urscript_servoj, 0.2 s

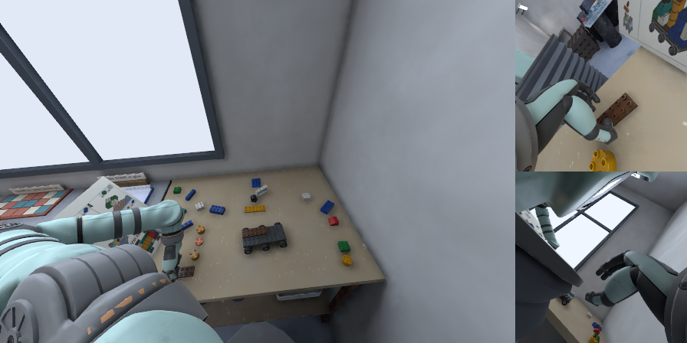R joints -33 33 -11 136 136 -58 -81, 197 -101 157, 29 82 -50, 17 47 87, 35, tips 13 16 104, 18 63 106, 4 64 105. L joints -42 70 9 116 127 -104 -100, 91 438 23, 0 0 -100, 69 72 0, 22, tips 14 -15 90, 14 -64 91, 5 -37 62. Torso joints 282. Base. Head 40 35. Camera 102 58 622, 58 53 -63, 64 -77 -5
servoj([-0.5733, 0.5741, -0.1939, 2.3725, 2.3766, -1.0119, -1.4069]) # right
rq_move(144) # right
set_thumb([0.013, 0.016, 0.104]) # right
set_index([0.018, 0.063, 0.106]) # right
set_middle([0.004, 0.064, 0.105]) # right
servoj([-0.7379, 1.2249, 0.1629, 2.0189, 2.2127, -1.8204, -1.7374]) # left
rq_move(184) # left
set_thumb([0.014, -0.015, 0.090]) # left
set_index([0.014, -0.064, 0.091]) # left
set_middle([0.005, -0.037, 0.062]) # left
set_torso([0.282])
set_base([0.000, 0.000, 0.0000])
set_head([0.6977, 0.6115])

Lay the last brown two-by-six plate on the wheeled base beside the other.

rq_move(145) # right
set_thumb([0.013, 0.015, 0.104]) # right
servoj([-0.7145, 1.2272, 0.1444, 2.0057, 2.2125, -1.8256, -1.7412]) # left
rq_move(185) # left
set_middle([0.005, -0.037, 0.063]) # left
set_base([0.000, 0.000, -0.0003])
